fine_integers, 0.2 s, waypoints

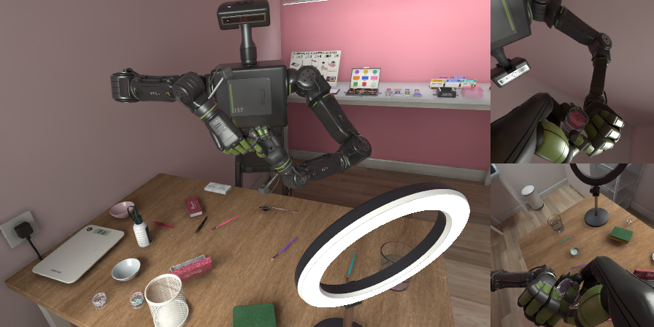R 441 23 301, -60 44 -67, 80 38 -46, 17, tips 10 22 125, 15 65 126, 6 43 74, -10 40 66, -21 39 60. L 457 23 335, 66 -35 67, 74 49 -47, 0, tips 21 -32 122, 18 -47 122, 6 -46 60, -10 -43 56, -22 -42 50. Base. Camera 1202 111 621, -89 -12 -45, -10 99 -8
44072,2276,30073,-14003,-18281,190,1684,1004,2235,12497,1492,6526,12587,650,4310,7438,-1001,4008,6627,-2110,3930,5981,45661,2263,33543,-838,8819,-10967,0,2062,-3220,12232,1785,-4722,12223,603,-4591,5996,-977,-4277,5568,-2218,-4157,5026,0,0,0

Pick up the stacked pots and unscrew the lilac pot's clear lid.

43825,2555,29871,-14023,-18249,180,0,1500,3048,12491,1592,5826,12587,645,4312,7450,-1008,4006,6597,-2161,3941,5934,45605,2126,33502,-870,8779,-10951,0,2060,-6905,10416,2509,-1606,10061,628,-4479,6316,-985,-4290,5559,-2173,-4160,5066,6,4,2
